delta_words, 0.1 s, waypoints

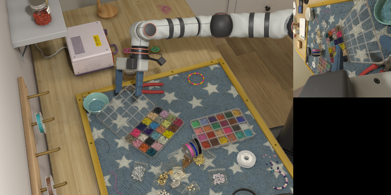R -69 987 878, -8 72 -69, -70 45 55, 96. Camera 1089, -3 76 65, 100 4 0

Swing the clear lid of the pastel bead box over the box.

R right 8 up 25 near 6 tipaway 0
